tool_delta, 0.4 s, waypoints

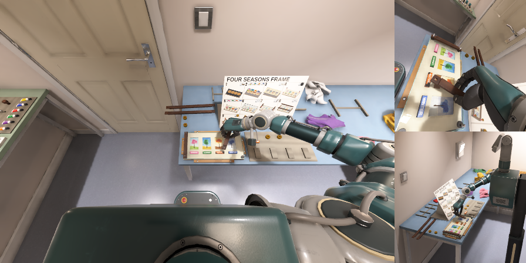R 162 633 311, 0 100 0, -92 0 38, 14, tips 14 29 124, 24 58 125, 6 59 125, -10 43 56, -22 41 51. Base. Head 0 62. Camera 1495, 0 88 47, 100 0 0

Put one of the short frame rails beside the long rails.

R501591499499499553486t503522493i498487495m500491496r500500500l500500500 B500500500
